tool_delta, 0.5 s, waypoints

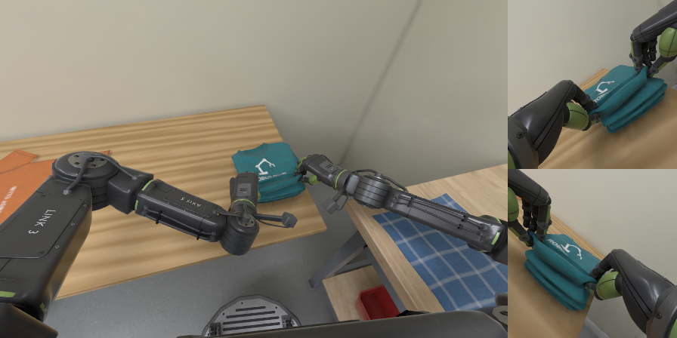R 143 503 391, -33 88 35, -47 -47 75, 3, tips 13 36 125, 18 54 126, 4 54 126, -13 47 122, -27 49 110. L 0 502 340, 10 88 47, 4 47 -88, 3, tips 16 -35 125, 21 -52 126, 4 -52 126, -13 -47 121, -28 -49 109. Base. Head -5 50. Camera 593, 0 77 64, 100 0 0

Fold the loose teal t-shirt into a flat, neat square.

R493561466511506513497t503523491i501484494m500494497l500501500 L492433465489508491497t502474491i498515494m500508496r500500500l500500500 B500500500 E499500
